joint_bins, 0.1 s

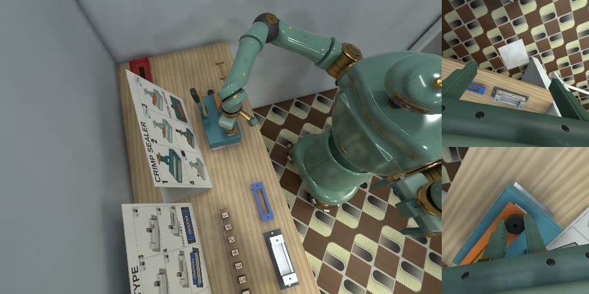R joints 137 37 -106 88 -106 108 -120, 620 -208 98, -1 0 -100, 72 70 -1, 26. L joints 156 55 -78 119 -107 153 -167, 381 239 277, 0 0 -100, 0 100 0, 110. Torso joints 91. Base. Camera 793 145 876, -13 -35 -93, -92 39 -2

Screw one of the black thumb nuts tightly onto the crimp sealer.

126 128 131 128 125 130 169 0 128 128 128 128 128 128 128 255 128 128 128 128
